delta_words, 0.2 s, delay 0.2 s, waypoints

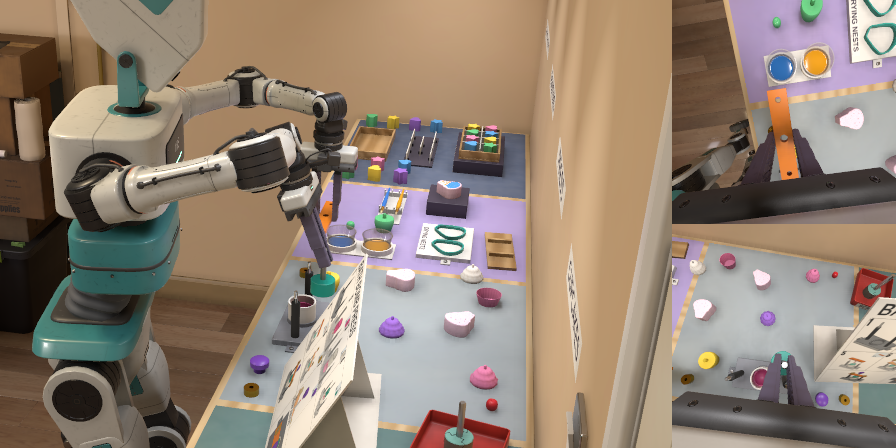R 7 858 1708, 34 94 -7, -18 0 -98, 11. L 8 898 2019, 0 100 0, 98 0 -19, 32. Base. Camera 1049, 1 42 91, 100 -4 0

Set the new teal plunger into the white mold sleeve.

R left 31 down 9 away 42 tipaway 0 close 11 L down 4 tipaway 0 close 31 B500500500
